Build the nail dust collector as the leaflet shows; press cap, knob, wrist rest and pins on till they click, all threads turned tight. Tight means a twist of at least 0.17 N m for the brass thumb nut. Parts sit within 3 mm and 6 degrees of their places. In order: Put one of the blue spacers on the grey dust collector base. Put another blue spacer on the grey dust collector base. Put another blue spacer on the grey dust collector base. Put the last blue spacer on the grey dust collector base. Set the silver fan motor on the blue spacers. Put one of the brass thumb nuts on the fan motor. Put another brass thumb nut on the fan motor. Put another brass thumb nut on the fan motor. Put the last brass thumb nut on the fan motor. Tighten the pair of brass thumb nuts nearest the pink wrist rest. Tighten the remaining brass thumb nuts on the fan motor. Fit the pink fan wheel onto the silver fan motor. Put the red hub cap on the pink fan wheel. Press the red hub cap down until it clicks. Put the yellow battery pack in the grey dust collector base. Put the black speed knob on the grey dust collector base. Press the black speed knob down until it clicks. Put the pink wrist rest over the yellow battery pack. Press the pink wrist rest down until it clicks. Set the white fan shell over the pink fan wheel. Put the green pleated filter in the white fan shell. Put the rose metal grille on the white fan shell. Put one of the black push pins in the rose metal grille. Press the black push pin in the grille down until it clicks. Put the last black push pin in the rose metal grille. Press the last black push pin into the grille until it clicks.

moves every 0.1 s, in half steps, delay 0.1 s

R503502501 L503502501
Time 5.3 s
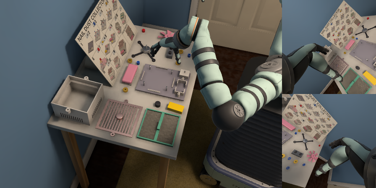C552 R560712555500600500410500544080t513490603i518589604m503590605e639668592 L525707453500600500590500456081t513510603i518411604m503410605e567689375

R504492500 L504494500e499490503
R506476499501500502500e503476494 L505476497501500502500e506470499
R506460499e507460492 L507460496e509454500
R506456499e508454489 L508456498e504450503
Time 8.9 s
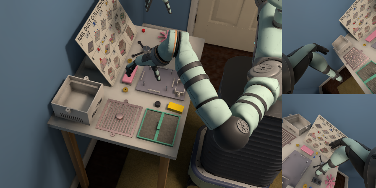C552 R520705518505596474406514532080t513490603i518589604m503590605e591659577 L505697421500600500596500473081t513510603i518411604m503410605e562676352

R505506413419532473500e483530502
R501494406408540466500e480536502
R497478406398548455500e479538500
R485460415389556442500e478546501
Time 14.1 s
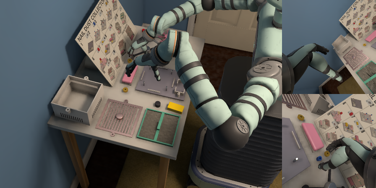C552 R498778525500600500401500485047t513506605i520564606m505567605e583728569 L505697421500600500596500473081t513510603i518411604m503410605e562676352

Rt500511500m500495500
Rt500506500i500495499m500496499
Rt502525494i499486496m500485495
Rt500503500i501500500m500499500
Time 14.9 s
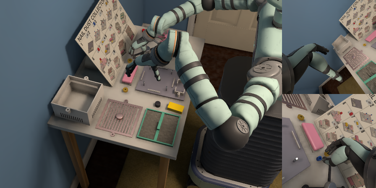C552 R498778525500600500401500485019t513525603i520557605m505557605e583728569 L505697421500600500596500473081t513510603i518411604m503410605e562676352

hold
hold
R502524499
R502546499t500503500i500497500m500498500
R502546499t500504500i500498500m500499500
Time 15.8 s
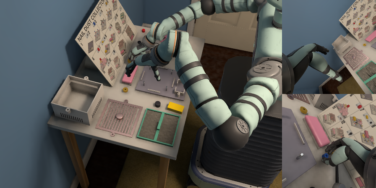C552 R498788525500600500401500486019t513525604i520556605m505557605e583732567 L505697421500600500596500473081t513510603i518411604m503410605e562676352

Rt500501500i500499500m500499500
Rt500505499i499498500m500497500
Rt500501500i500497500m500498500
Rt500503500i500495500m500495500
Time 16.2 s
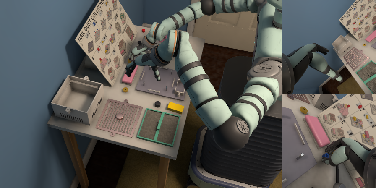C552 R498788525500600500401500485016t513526604i520555605m505555605e583732566 L505697421500600500596500473081t513510603i518411604m503410605e562676352

Rm500496500
Rt500502501i500495500m500495500
Rt500503501i500495500m500495500
Rt500498500i500495500m500501500
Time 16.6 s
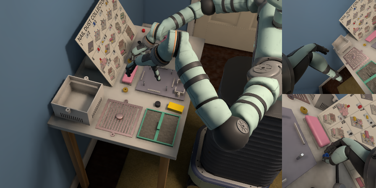C552 R498788525500600500401500485011t513527605i520550606m505551605e583732566 L505697421500600500596500473081t513510603i518411604m503410605e562676352

Rt500502499i500499499m500499499
Rt500507498i499498499m500497499
R503502501t501512496i499497498m500495498
Rt501510498i499497499
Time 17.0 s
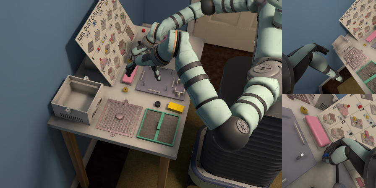C552 R498788525500600500401500485009t513527604i520548605m505551605e583732566 L505697421500600500596500473081t513510603i518411604m503410605e562676352

Rt501508498
hold
hold
R506486499t500509497
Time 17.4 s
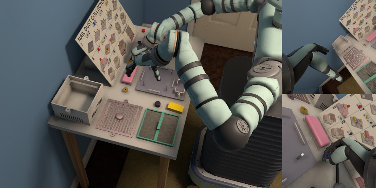C552 R498788525500600500401500485009t513528604i520549605m506550605e583732566 L505697421500600500596500473081t513510603i518411604m503410605e562676352

R514472492
R533462477499500503500i499496498
R551458463500500504500m499495498
R557460458500500504500i499495499m499494498
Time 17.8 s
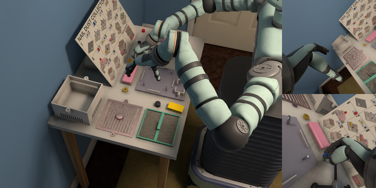C552 R501782522499600500401499486008t513529604i520549605m506551605e585731569 L505697421500600500596500473081t513510603i518411604m503410605e562676352

R553468460500500504500t501511497
R541486471499500503500
R525502484
R511506492t501510497i499495498m500494497
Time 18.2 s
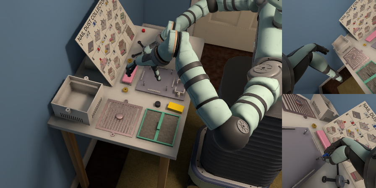C552 R512775514496600500401496486008t513529604i520549606m505550605e588732572 L505697421500600500596500473081t513510603i518411604m503410605e562676352

hold
hold
hold
hold
hold
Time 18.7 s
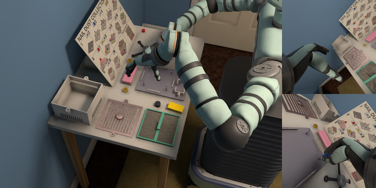C552 R513776513496600500401496486008t513529604i519548605m505550605e588733571 L505697421500600500596500473081t513510603i518411604m503410605e562676352

hold
R503502501498500501500
R504502503494500501500
R504504503
R503508501498500501500
R503512501
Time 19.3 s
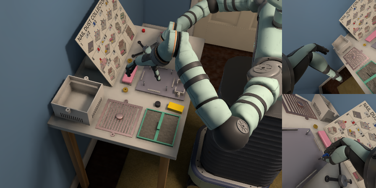C552 R513776513496600497401495486008t513529604i519548605m505550605e589734572 L505697421500600500596500473081t513510603i518411604m503410605e562676352

R503514501
R503514501
R503512501e497496499
R503512501
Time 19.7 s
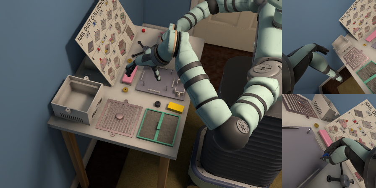C552 R513779513496600497401495486008t513529604i519548605m505550605e590735572 L505697421500600500596500473081t513510603i518411604m503410605e562676352

R501512502
R503514501
R503512501
R502512499
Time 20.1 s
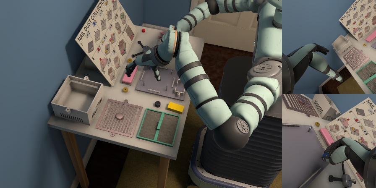C552 R513782513496600497401495486007t513529604i520549605m505549605e590735571 L505697421500600500596500473081t513510603i518411604m503410605e562676352

R500512500
R501512502
R503512501
R503512501t499510497
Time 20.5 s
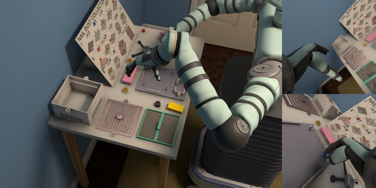C552 R513784513496600497401495486007t513529604i520549605m505549605e590736571 L505697421500600500596500473081t513510603i518411604m503410605e562676352

hold
hold
hold
hold
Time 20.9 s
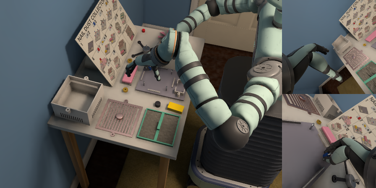C552 R513785513496600497401495486007t511529604i520549605m505549605e591737570 L505697421500600500596500473081t513510603i518411604m503410605e562676352

Rt502510497
hold
Rm500496499
Rt501505499i500497499m500498499
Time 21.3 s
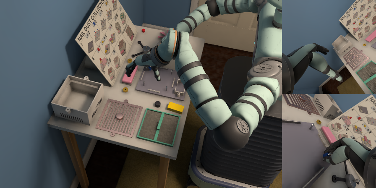C552 R513785513496600497401495486007t511529604i520549605m505549605e591737570 L505697421500600500596500473081t513510603i518411604m503410605e562676352

R503500501t499500500i500501500m500501500
Rt500499500
R501500502t500498500i499502500m500502500
R500498500t500498500i500502500m500502500
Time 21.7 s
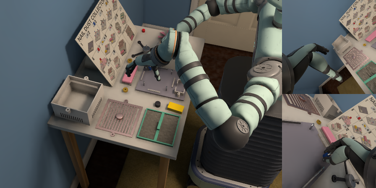C552 R513785513496600497401495486010t511527605i520550606m505550605e591737571 L505697421500600500596500473081t513510603i518411604m503410605e562676352

Rt500497500i500503500m500504500
R503496501t501492500i500509500m500509500
R503492501t501493500m500507501
R503488501
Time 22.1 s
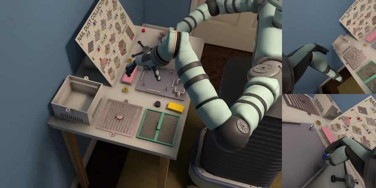C552 R513784513496600497401495486021t511522605i520556606m505557605e591737571 L505697421500600500596500473081t513510603i518411604m503410605e562676352

R503484501t501498500
R503486501
hold
hold
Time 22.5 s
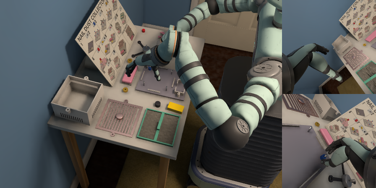C552 R513781513495600497401495486028t512519605i520560606m505559606e590735571 L505697421500600500596500473081t513510603i518411604m503410605e562676352

R503498501
R504484503
R510470506
R538468520502500499500
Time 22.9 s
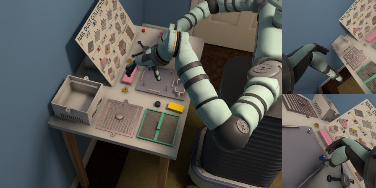C552 R513779513496600497401495486028t512519605i520560606m505559606e590735572 L505697421500600500596500473081t513510603i518411604m503410605e562676352

R569476535501500497500
R587490546501500497500
R592500548
R595506549501500497500
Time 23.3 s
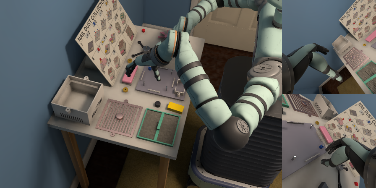C552 R528774521496600498401496486028t512519605i520560606m505559606e599732581 L505697421500600500596500473081t513510603i518411604m503410605e562676352

R594508547503500496500e574468553
R592506548503500496500e576460548
R592506548
R588510545500500496500
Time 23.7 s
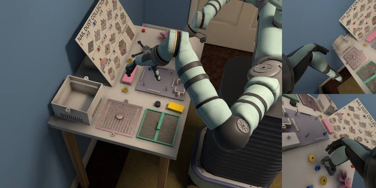C552 R548774531498600499401498486028t512519605i520560606m505559606e616726593 L505697421500600500596500473081t513510603i518411604m503410605e562676352

R581514540
R557518530503500496500
R532518517
R515514506
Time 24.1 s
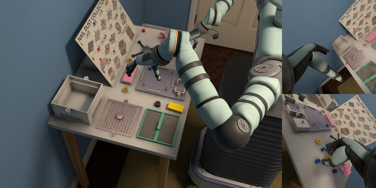C552 R562777538499600499401499486028t512519605i520560606m505559606e632719598 L505697421500600500596500473081t513510603i518411604m503410605e562676352

hold
hold
hold
hold
hold
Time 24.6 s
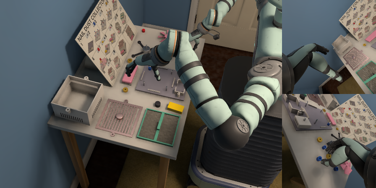C552 R564778539500600500401500486028t512519605i520560606m505559606e634719599 L505697421500600500596500473081t513510603i518411604m503410605e562676352

hold
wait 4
R503526501
R503548501t500504500i500496500m501497500
R502546499t501505499i500497499m500497499
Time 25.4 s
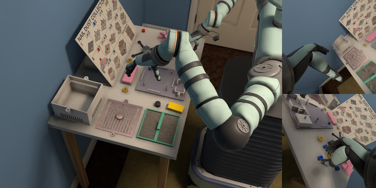C552 R564782539500600500401500486028t512519605i520560606m505559606e634720598 L505697421500600500596500473081t513510603i518411604m503410605e562676352

R502534499t500503500i500497500
R500518500m500499500
hold
R502502499
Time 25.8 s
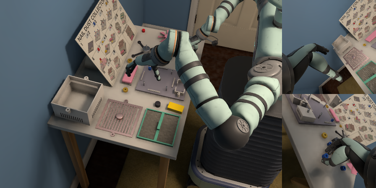C552 R564788539500600500401500486022t513522605i520557606m505557606e635725596 L505697421500600500596500473081t513510603i518411604m503410605e562676352

Rt500503500i500496500m500497500
Rt500505500i500494500m500494500
R503502501t500505500i500494500
Rt500505500i500494500m500494500
Rt500505500i500494500m500494500
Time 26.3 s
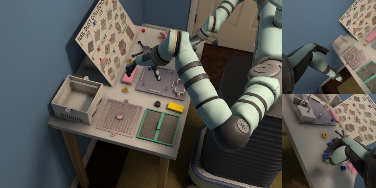C552 R564788539500600500401500486012t513526605i520551606m505551606e635725596 L505697421500600500596500473081t513510603i518411604m503410605e562676352

Rt500500499m500499500
Rt500505498i500498498m500498498
Rt501510497i499497498m500497498
Rt501514496i499496498m500495497
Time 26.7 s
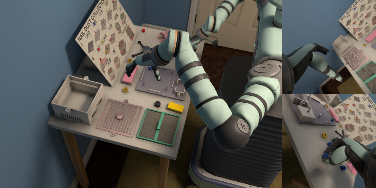C552 R564788539500600500401500486010t512526605i520548606m505550605e635725596 L505697421500600500596500473081t513510603i518411604m503410605e562676352

hold
hold
R494486489498498501500t502510497i499494498
R485472476498496501500
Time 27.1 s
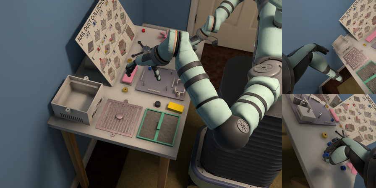C552 R564787539500600500401500485008t512529604i520549606m506550605e635725596 L505697421500600500596500473081t513510603i518411604m503410605e562676352

R463470449499494503500
R446470425499494503500
R438470411499492503500e400540459
R437472409497492504500e399532452
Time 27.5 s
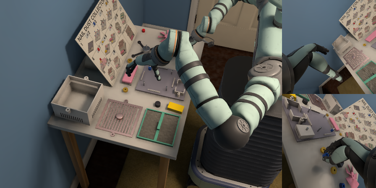C552 R554780526499600499402498481008t513529604i520549606m506550605e624730593 L505697421500600500596500473081t513510603i518411604m503410605e562676352

R439474413497492504500
R446480422497492504500
R462494443
R477504467498498501500
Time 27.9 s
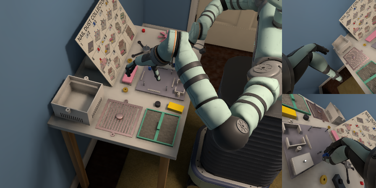C552 R541775508497600497403496475008t513529604i520549606m506550605e604736581 L505697421500600500596500473081t513510603i518411604m503410605e562676352

R491506487
hold
hold
R503502501
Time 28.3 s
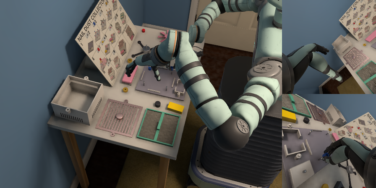C552 R539776505497600497403496475008t513529604i520549606m506550605e600738577 L505697421500600500596500473081t513510603i518411604m503410605e562676352

hold
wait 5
R504502503
R505504504498500501500
R505508504
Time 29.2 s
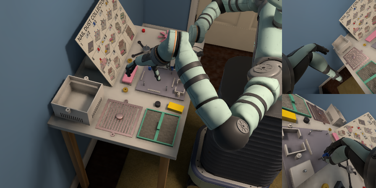C552 R539776505497600497403496475008t513529604i520549606m506550605e600738578 L505697421500600500596500473081t513510603i518411604m503410605e562676352

R504510503
R503512501
R503514501
R501514502
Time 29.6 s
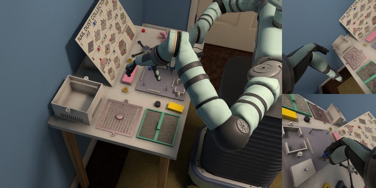C552 R539778506497600496403496475008t513529604i520549606m506550605e602739578 L505697421500600500596500473081t513510603i518411604m503410605e562676352

R501512502
R503512501
R502512499
R500512500
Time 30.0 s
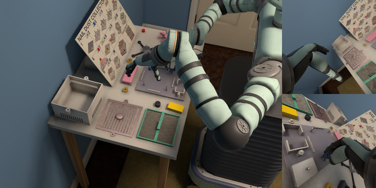C552 R540781506497600496403496475008t513529604i520549606m506550605e602740577 L505697421500600500596500473081t513510603i518411604m503410605e562676352

R501512502
R503512501
R503514501
R503514501
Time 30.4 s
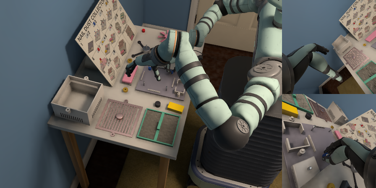C552 R539783506497600496403496475008t513529604i520549606m506549605e603741577 L505697421500600500596500473081t513510603i518411604m503410605e562676352

R501512502
R503510501
R503506501
hold
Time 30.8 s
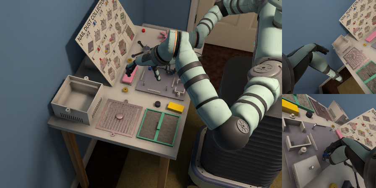C552 R539785506497600496403496475008t513529604i520549606m506549605e604742577 L505697421500600500596500473081t513510603i518411604m503410605e562676352

hold
R501502502t501507498i499495498m500497499
Rt500502500i500499500m500499500
Rt500499500i500501500m500501500
R503500501t500499500i500502500m500502500
Rt500498500i500502500m500502500
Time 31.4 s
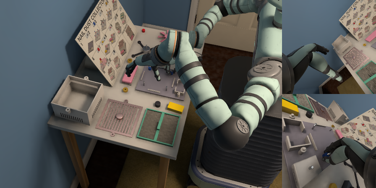C552 R539785506497600496403496475010t513527605i521550606m506550605e604742577 L505697421500600500596500473081t513510603i518411604m503410605e562676352

R502500499t500498500i500503500m500503500
R502496499t500494500i500507500m500506500
R503490501t500493500i499508500m500507500
R501486502m500506500
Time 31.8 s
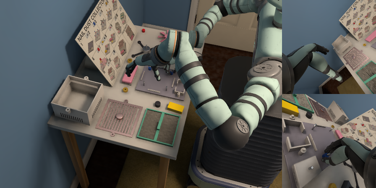C552 R539784506497600496403496475019t513524605i521555606m506555605e604742577 L505697421500600500596500473081t513510603i518411604m503410605e562676352

R501484502
R503490501
hold
hold
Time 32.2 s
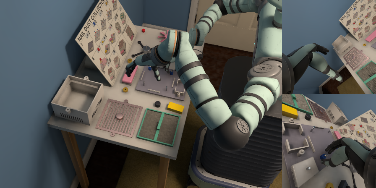C552 R540781506497600496403496475027t513519605i520559606m506559605e603741577 L505697421500600500596500473081t513510603i518411604m503410605e562676352

R505484509500492500500
R509468525502482499500
R523474563503472496500
R536490596503464496500
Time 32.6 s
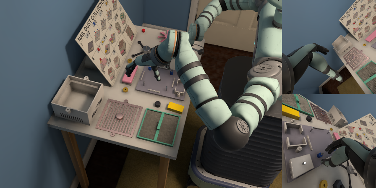C552 R541777510498600497406497466028t513519605i520559606m506560605e603737581 L505697421500600500596500473081t513510603i518411604m503410605e562676352

R541498610504460498500
R539504602504464498500
R527510574504474498500
R516514542502484499500
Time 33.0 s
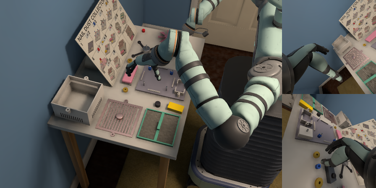C552 R548776530499600499417499444028t513519605i520559606m506560605e617719596 L505697421500600500596500473081t513510603i518411604m503410605e562676352

R508512519502492499500
hold
hold
hold
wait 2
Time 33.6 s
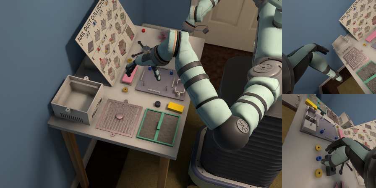C552 R550778535500600500422500438028t513519605i520559606m506560605e620715598 L505697421500600500596500473081t513510603i518411604m503410605e562676352

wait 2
R502526499
R504548498t500503500i500497500m500497500
R503546501t500505499i500497499m500498499
R503534501t500509498i500495499m500497499
